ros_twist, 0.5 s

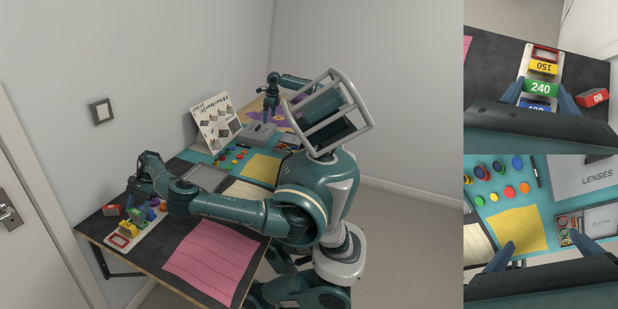R 363 -432 238, 0 0 -100, 0 -100 0, 110. L 594 324 69, -2 55 -84, 100 3 -1, 63. Base. Camera -15 723 716, 40 -76 -51, -88 -48 2

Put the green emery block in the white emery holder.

right_twist: {linear: {x: 0.000, y: 0.000, z: 0.000}, angular: {x: 0.00, y: 0.00, z: 0.00}}
right_gripper: {position: 0.110}
left_twist: {linear: {x: -0.001, y: 0.004, z: -0.024}, angular: {x: 0.00, y: 0.00, z: -0.02}}
left_gripper: {position: 0.053}
cmd_vel: {linear: {x: 0.000, y: 0.000}, angular: {z: 0.000}}
